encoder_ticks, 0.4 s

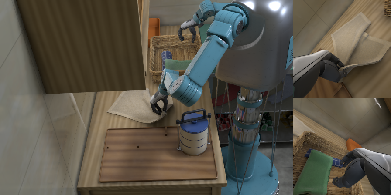R joints 31 30 -50 114 15 -81 47, 443 -119 188, 0 0 -100, 99 15 0, 48, tips 15 15 124, 21 78 125, 4 78 125. L joints 3 62 -44 116 23 -66 82, 290 335 65, -27 -15 -95, -84 -45 31, 0, tips 15 -44 122, 21 -55 125, 3 -53 123. Torso joints 455. Base. Camera -510 1378 1221, 51 -59 -63, -79 -60 -7
2398,2386,1477,3345,2221,1122,2584,48,15,15,124,21,78,125,4,78,125,2080,2755,1551,3364,2313,1296,2980,0,15,-44,122,21,-55,125,3,-53,123,455,0,0,2048

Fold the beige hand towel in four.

2399,2386,1477,3345,2221,1122,2584,48,15,15,124,21,78,125,4,78,125,2117,2721,1540,3346,2319,1279,2935,0,20,-75,104,19,-32,113,4,-45,119,455,0,-1,2075
